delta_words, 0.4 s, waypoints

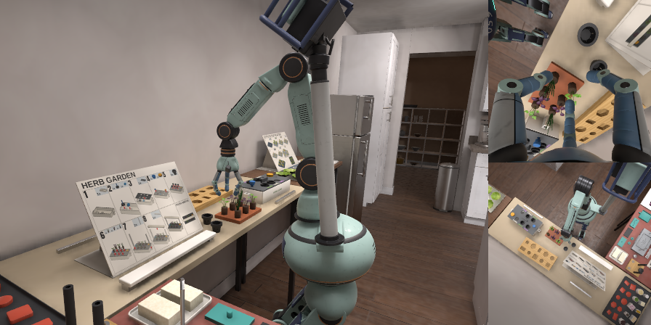R -59 369 1245, 0 100 1, -90 0 43, 60, tips 0 -38 146, 33 19 146, -33 19 147. Base. Camera 517, 1 19 98, 100 -3 0

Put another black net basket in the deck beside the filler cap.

R left 36 down 54 near 69 tipnear 1 ccw 1 open 1t500500500i500500500m500500500
